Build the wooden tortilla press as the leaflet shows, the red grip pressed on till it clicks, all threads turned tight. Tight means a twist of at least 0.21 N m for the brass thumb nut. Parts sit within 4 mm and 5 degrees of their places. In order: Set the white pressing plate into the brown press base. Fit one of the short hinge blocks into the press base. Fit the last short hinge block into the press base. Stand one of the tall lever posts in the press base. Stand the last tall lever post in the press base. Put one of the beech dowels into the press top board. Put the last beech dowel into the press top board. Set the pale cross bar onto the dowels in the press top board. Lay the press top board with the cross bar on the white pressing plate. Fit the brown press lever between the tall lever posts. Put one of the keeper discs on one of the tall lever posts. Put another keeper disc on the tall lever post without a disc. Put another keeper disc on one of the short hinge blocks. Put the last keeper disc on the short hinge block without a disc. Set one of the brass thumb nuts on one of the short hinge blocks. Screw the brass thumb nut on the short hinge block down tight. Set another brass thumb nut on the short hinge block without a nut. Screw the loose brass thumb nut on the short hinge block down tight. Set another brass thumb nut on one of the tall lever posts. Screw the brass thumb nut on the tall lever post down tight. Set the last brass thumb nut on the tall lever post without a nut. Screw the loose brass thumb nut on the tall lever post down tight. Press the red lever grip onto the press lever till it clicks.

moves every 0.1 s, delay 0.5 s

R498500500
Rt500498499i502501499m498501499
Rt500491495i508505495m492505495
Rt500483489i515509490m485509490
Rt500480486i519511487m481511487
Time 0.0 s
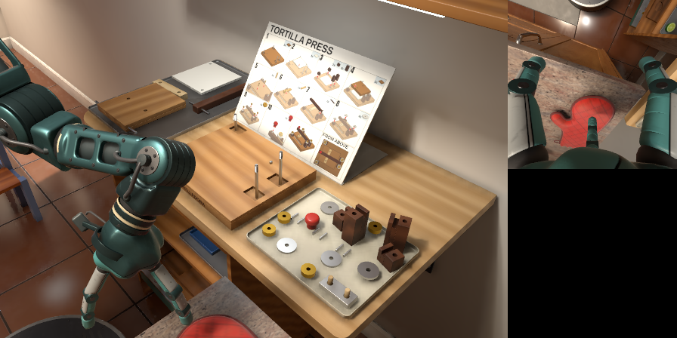C537 R453647368500600500585500552148t500416653i573542653m427542653e406590406

Rt500483488i515509489m485509489
hold
Rt500497497
hold
Rt500500499i501501499m499501499
Rt500493496i505503496m495503496
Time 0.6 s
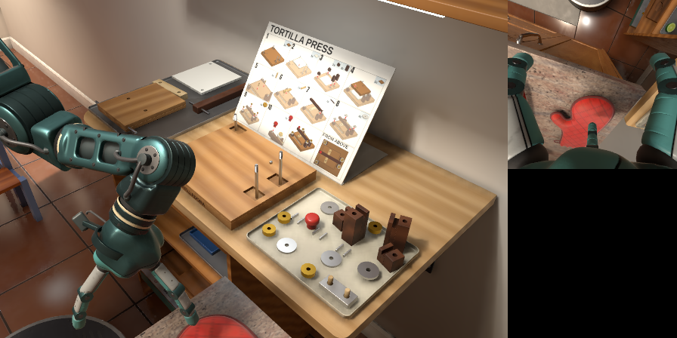C537 R453647368500600500585500552148t500400643i586550644m414550644e406591406

Rt500493496
hold
hold
hold
hold
hold
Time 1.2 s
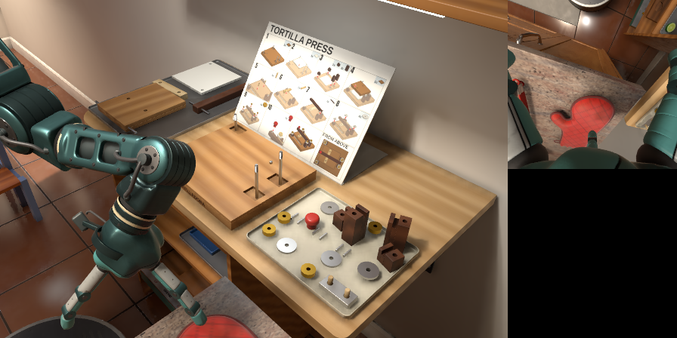C537 R453647368500600500585500552148t500387633i597556636m403556636e406590406

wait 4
R497501498
hold
hold
hold
R503501512501495499500
R509500526502489499500
R514500540503483499500
R517500547504479498500
R517501552504477498500
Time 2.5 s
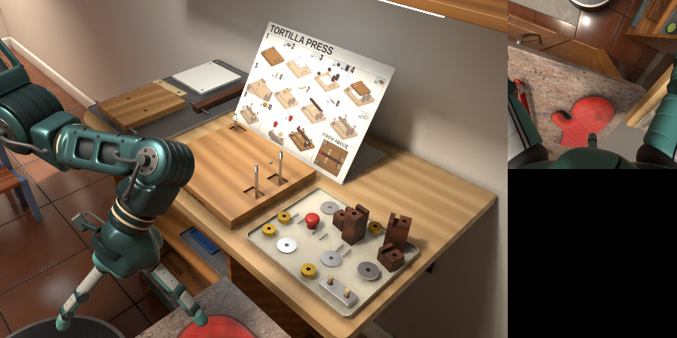C537 R452647368500600500585500552148t500384632i599557634m401557634e405591406

R515500553504477498500
R511500554504477499500
R507499554504476499500
R504499555504476499500
R502499555504476499500
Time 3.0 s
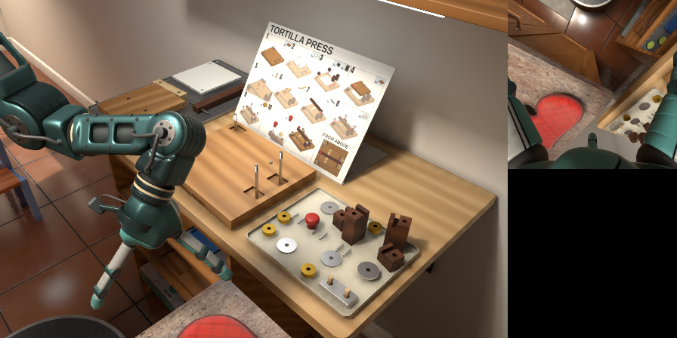C537 R459647385501600504569496572148t500384632i599557634m401557634e405594414

R498498556504475499500
R494498555503474499500
R490497554503474499500
R487497554503474500500
R484496553503473500500
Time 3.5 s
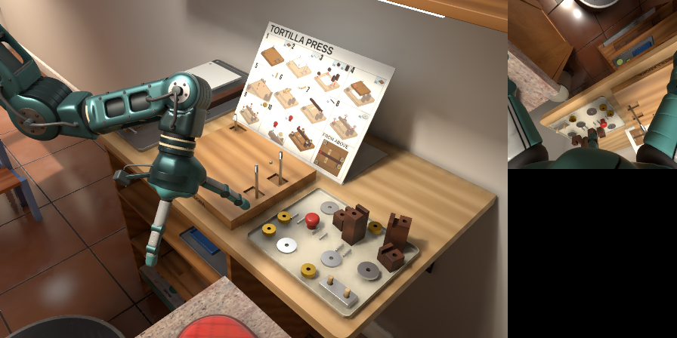C537 R465647414500599510533490594148t500384632i599557634m401557634e402598427

R480496552503472500500
R477496551503472499500
R476496550502472499500
R476495550502471499500
R476494550502470499500
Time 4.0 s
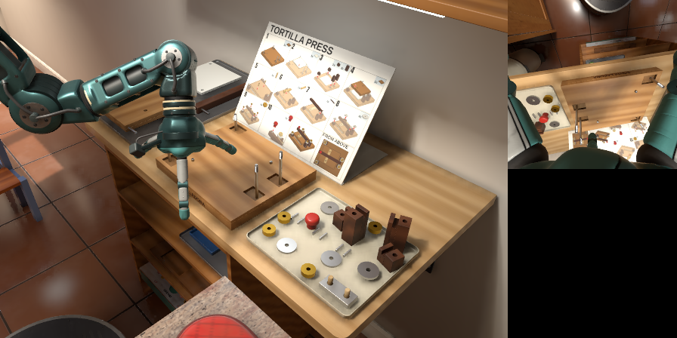C537 R461645444495599514486486598148t500384632i599557634m401557634e395601438

R475494550501469499500
R475495550501469499500
R473494549501469498500
R470493547501469498500
R466493545501468497500
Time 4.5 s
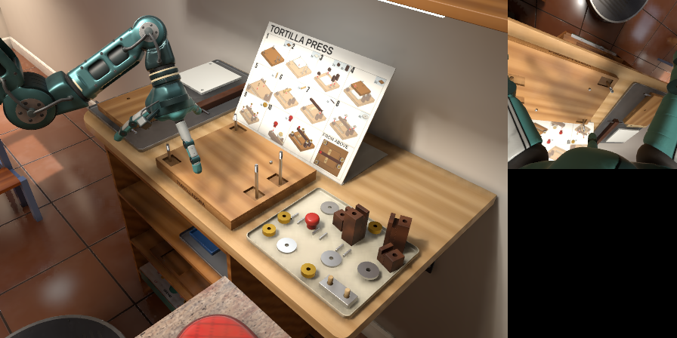C537 R450642471489599512439484578148t500384632i599557634m401557634e387604446

R464493544501468497500
R462493541501469497500
R460493539501469497500
R458493537501469496500
R458492534501470496500
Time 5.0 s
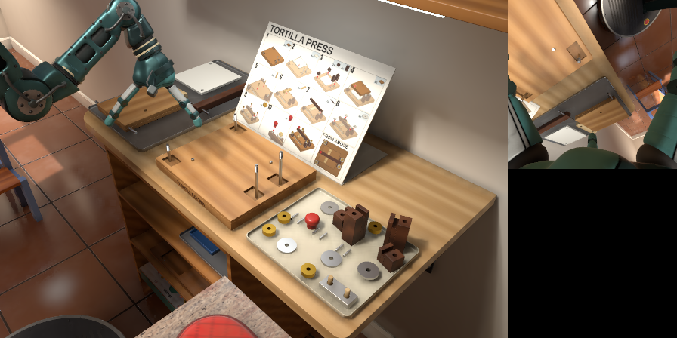C537 R436639497487599505407486533148t500384632i599557634m401557634e380605454

R461493528501473496500
R465493522502476497500
R474495515502481498500
R485497509501487499500
R496499502501493500500
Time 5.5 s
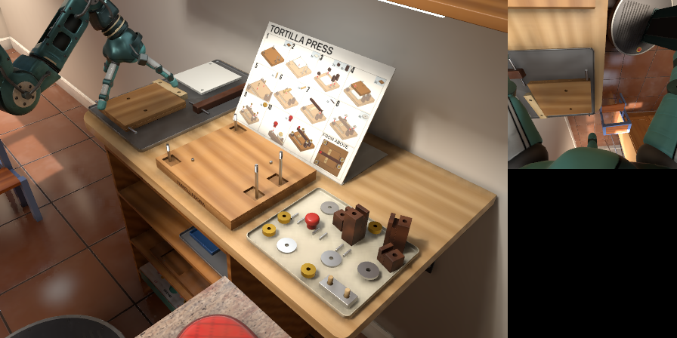C537 R415635519493600499403493477148t500384632i599557634m401557634e372605459

hold
hold
hold
hold
B500500505
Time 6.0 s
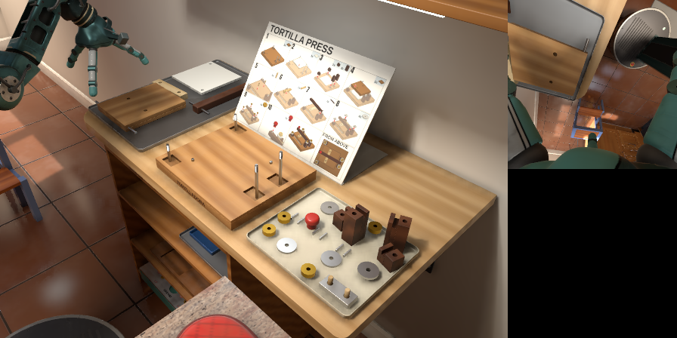C537 R399632530500600498417499444148t500384632i599557634m401557634e368605460

B500500515
B500500527
R494500501 B500500538
B500500547
B500500556
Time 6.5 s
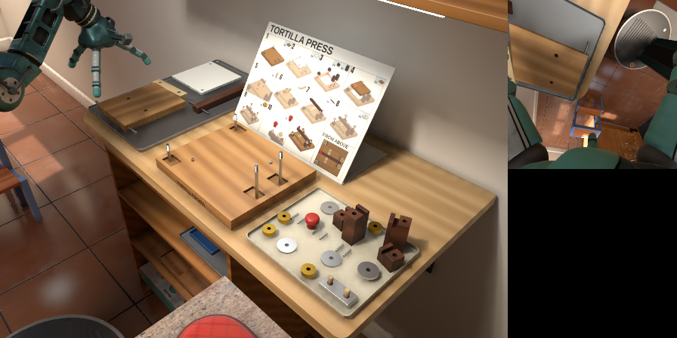C537 R402632529498600500417498444148t500384632i599557634m401557634e368606459

B500500564
B500500571
B499500575
R501501498 B499500578
B499500582
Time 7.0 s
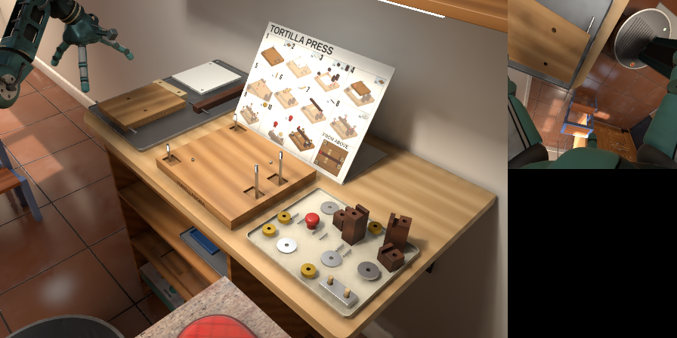C537 R387632536498600499425498434148t500384632i599557634m401557634e364605463

B500500585
B500500585
B501500583
B501500578
B500500573
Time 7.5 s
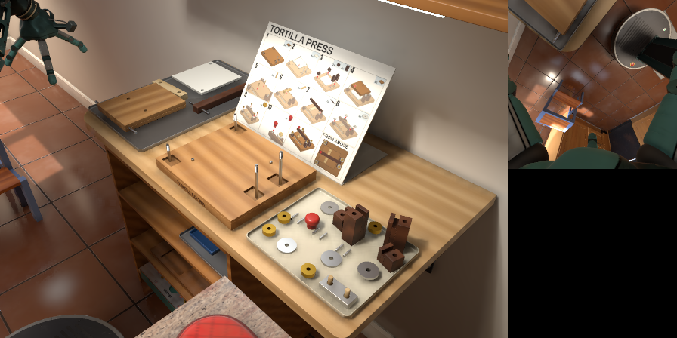C537 R355632544499600499445498417148t500384632i599557634m401557634e352605468

B500500569
B500500560
B500500550
B500500542
R497500498 B500500531
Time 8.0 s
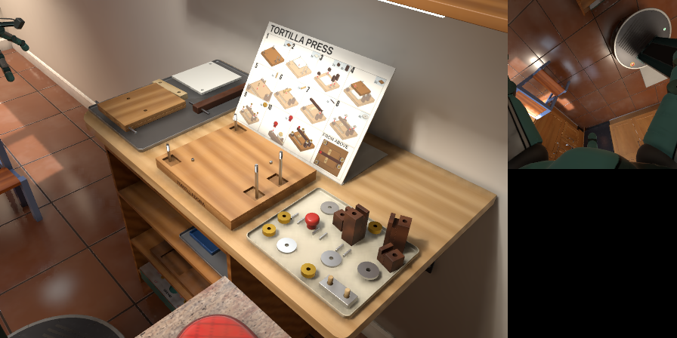C537 R320632544499600498471498404148t500384632i599557634m401557634e338605469

B500500519
B500500508
R506500499 B507500502
B519500499
B533500499
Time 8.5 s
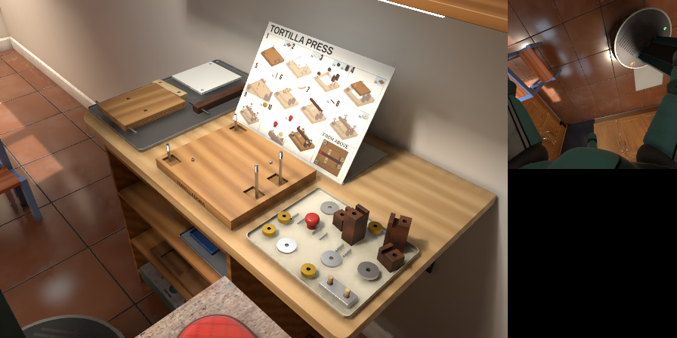C537 R295632537500600499490499401148t500384632i599557634m401557634e327605467

B545500499
B555500499
B562500499
B564500499
B562500499
